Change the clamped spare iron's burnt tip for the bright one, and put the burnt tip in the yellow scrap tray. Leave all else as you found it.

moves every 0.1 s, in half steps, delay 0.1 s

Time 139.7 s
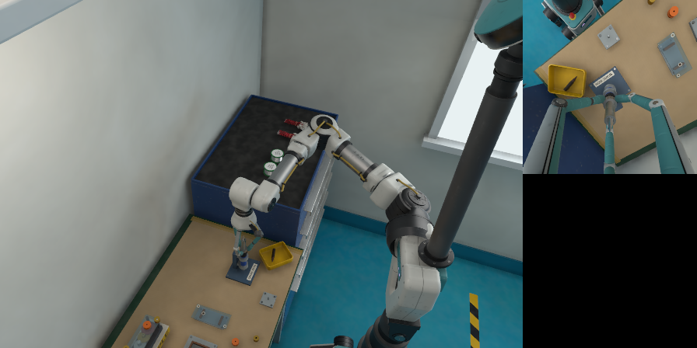C543 R494799473500600500401500511021t500483699i515509699m485508700e561713535

R501496496500638500500
R501496498500638500500e501484498
R501496496500638500500
R500496497500636500500
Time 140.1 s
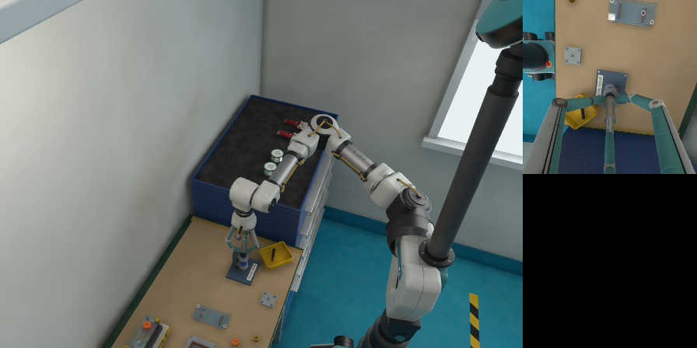C543 R494799473500600500441500581021t500484699i515509699m485508700e561711535

R501496498500636500500e503492500
R501496498500630500500
R503496497502592501500
R503496497502548501500
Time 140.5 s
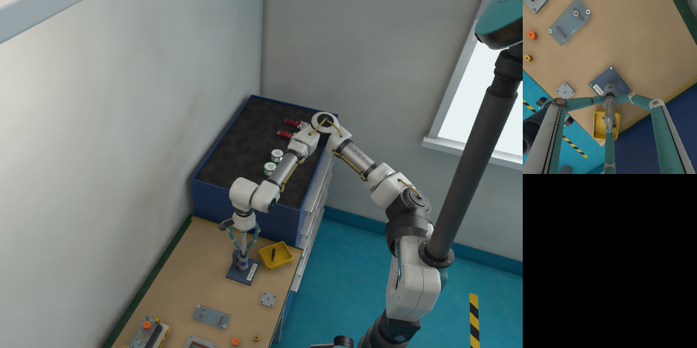C543 R494799473500600500516500599021t500484699i515509699m485508700e561710535

hold
R501496498
hold
Rt500508498i487494496m514493495
Rt500503500i496498499m505498499
R501496498500498500500t500499500i501500500m499500500
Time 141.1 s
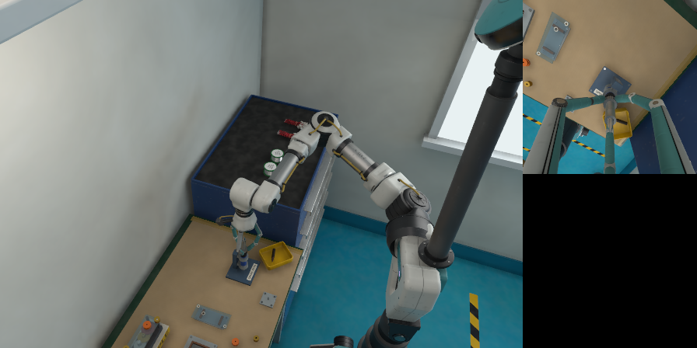C543 R494799473500600500528500596022t500483699i515509700m485508700e561710535

Ri501501500m499501500
R501498498500490500500t500498499i502501499m499501499
R503498497500454500500t500498500i502501500m499501500e500500500
R503498497500412500500t500497500i503502500m498502500
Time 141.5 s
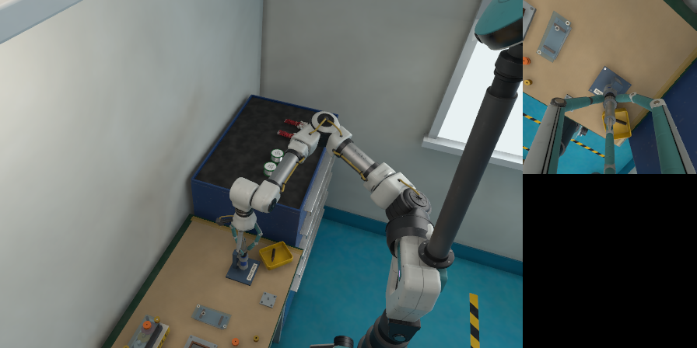C543 R494799473500600500520500598026t500481699i517510699m483509700e561710535

R503498497500382500500m497502500
R501498498500370500500
R501498498500368500500i501500500e499514502
R500496497500368500500t500499501
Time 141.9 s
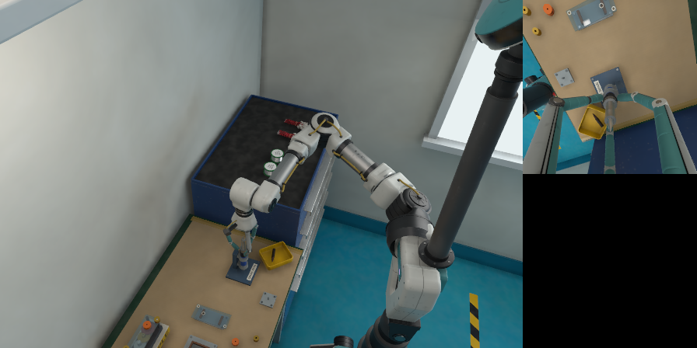C543 R494799473500600500449500586032t500478699i520512700m480511700e561712535

R503498497500368500500
R503498497500368500500e502510504
R501498498500368500500
R501496498500368500500
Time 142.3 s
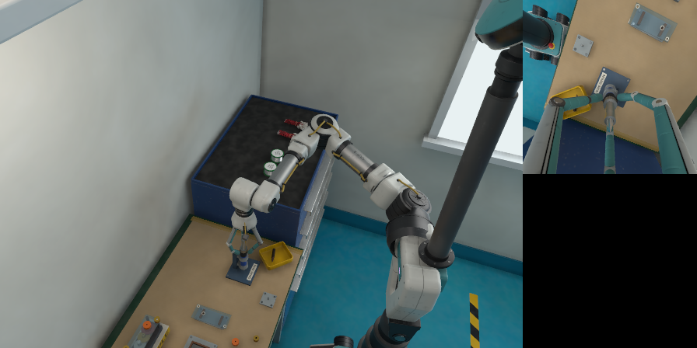C543 R494799473500600500403500524033t500477700i520512700m480512700e561713535

R500498497500368500500e502510504
R501498498500368500500
R501498498500368500500
R503498497500366500500t500504500i497498500m503498500e502512504
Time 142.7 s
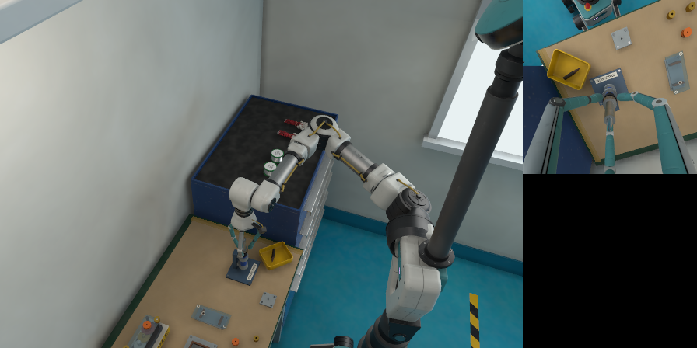C543 R494799473500600500415500448033t500477700i520512700m480512700e561715536

R503498497500366500500t500506500i495497500m505497500
R501496496500374500500t500506500e500504500
R501496496500414500500t500506500i495497500m505497500
Rt500501499i495497499m501500499
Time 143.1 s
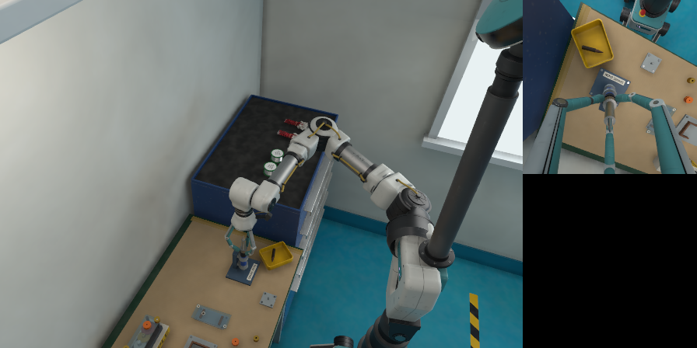C543 R495799473500600500471500404024t500482701i516509700m483509700e561716536

Rt500504499i498498499m503499499
R500498497502506501500t500509497i493495497m510496497
R501498498502546501500t500514496i488493495m515493495
R501498498500586500500t500513496m513493496
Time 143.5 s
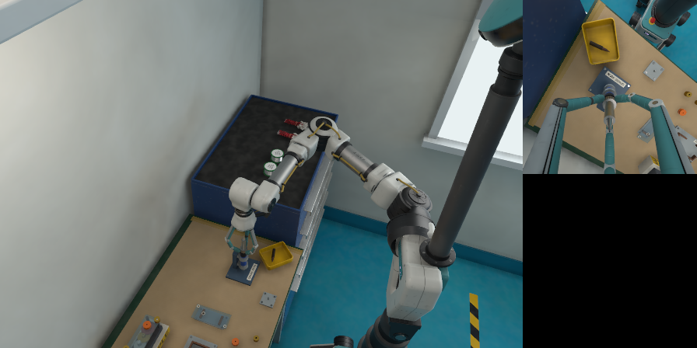C543 R494799473500600500469500405021t500483700i515508700m485509700e561716536

R501498498500616500500t500511496i488494496m511492496e503496503
R500498497500626500500m510491496
R501498496500630500500e501486498
R501496496500630500500
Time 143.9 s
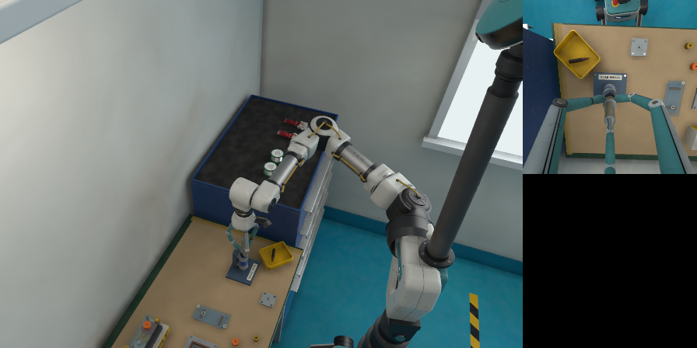C543 R494799473500600500414500449021t500483699i515508699m485509700e561715536

R501496498500630500500t500513496i486493495m513491495
R501498498500630500500t500511497i489494496m511492496
R501498498500630500500e501492498
R503498497500624500500
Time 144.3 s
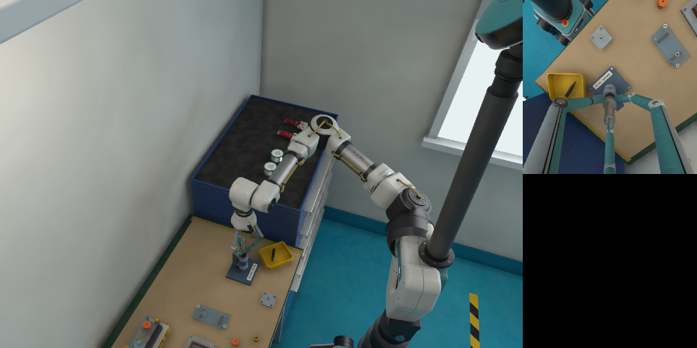C543 R494799473500600499403500524021t500483699i515508699m485509700e561713535

R503496497500586500500
R503498497500546500500
hold
hold
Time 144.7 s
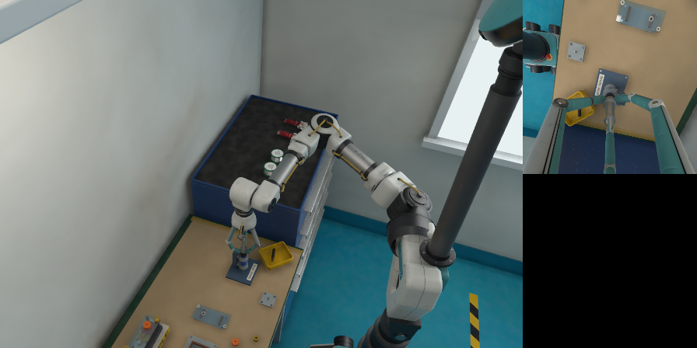C543 R494799473500600499419500559021t500483700i515508699m485509700e561712535

Rt500510497i488494496m510490496
R501498498500502500500t500514496i483491494m515487494
R501498498500514500500t500523491i472485487m526481487
R501498498500528500500t500532486i462478479m537475479
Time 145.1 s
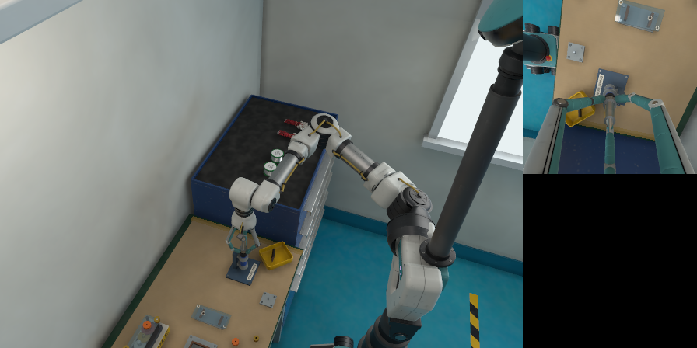C543 R494799473500600499421500561020t500483699i514508699m485509699e561712535

R503498497501536498500t500532486i461478479m538475479
R501496498500536500500
R501496498500532500500i461479479m536474479
R501496498500528500500t500531487i460480479
